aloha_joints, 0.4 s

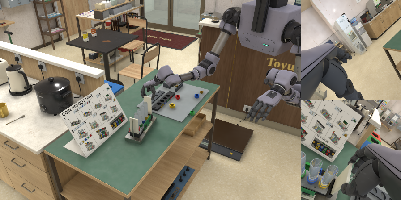R joints 25 3 72 -30 -77 70, 594 -391 196, 11 1 -99, 38 -92 3, 41, tips 15 18 124, 24 81 126, 5 66 123, -12 43 56, -28 40 51. L joints 0 12 138 7 -80 11, 470 293 367, 34 -3 -94, -94 -3 -33, 96, tips 15 12 123, 26 -105 124, 5 -106 125, -16 -106 122, -40 -102 103. Torso joints 669. Base. Camera 1476 809 1116, -51 -68 -53, -79 61 -3
[0.000, 0.204, 2.402, 0.125, -1.404, 0.192, 1.00, 0.015, 0.012, 0.123, 0.026, -0.105, 0.124, 0.005, -0.106, 0.125, -0.016, -0.106, 0.122, -0.040, -0.102, 0.103, 0.441, 0.060, 1.250, -0.532, -1.337, 1.229, 0.42, 0.015, 0.018, 0.124, 0.024, 0.081, 0.126, 0.005, 0.066, 0.123, -0.012, 0.043, 0.056, -0.028, 0.040, 0.051, 0.669, 0.000, 0.000, 0.000]

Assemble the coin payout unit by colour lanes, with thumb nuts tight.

[0.000, 0.204, 2.402, 0.125, -1.404, 0.192, 1.00, 0.015, 0.012, 0.123, 0.026, -0.105, 0.124, 0.005, -0.106, 0.125, -0.016, -0.106, 0.122, -0.040, -0.102, 0.103, 0.438, 0.060, 1.237, -0.534, -1.324, 1.237, 0.26, 0.018, 0.033, 0.122, 0.023, 0.066, 0.124, 0.005, 0.066, 0.123, -0.012, 0.043, 0.056, -0.028, 0.040, 0.051, 0.669, 0.000, 0.000, 0.000]
